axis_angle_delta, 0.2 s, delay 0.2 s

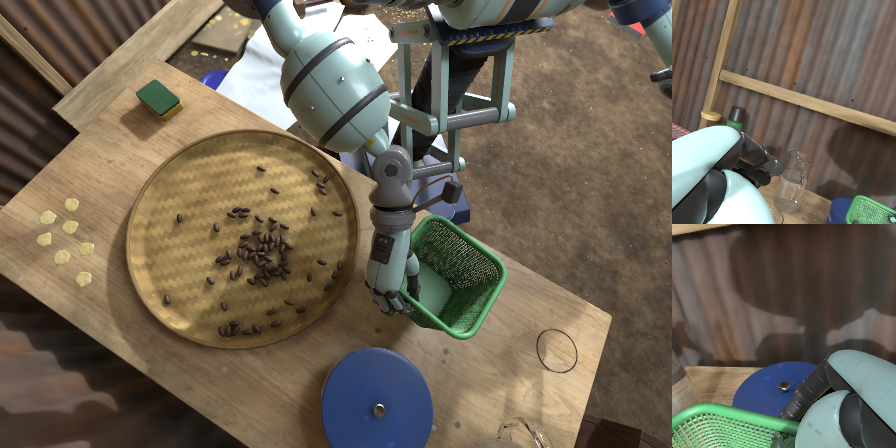R 621 -387 199, 50 44 -75, 67 -74 1, 0, tips 15 47 123, 19 59 125, 4 59 123, -12 56 120. L 439 79 352, 13 -83 -54, -96 3 -27, 96, tips 15 12 123, 21 -106 124, 4 -106 125, -13 -107 122. Camera 635 -557 737, -29 14 -95, 24 97 7

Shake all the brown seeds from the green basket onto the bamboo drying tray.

right position: 2.3 8.8 -2.4; rotation: 0.02 -0.01 1.00 15.2; thumb: -0.4 2.9 -1.8; index: 0.0 -2.7 -1.4; middle: 0.0 -0.1 0.0; ring: 0.0 -0.5 -0.2
left position: 0.0 0.0 0.0; rotation: -0.55 -0.52 -0.65 0.1
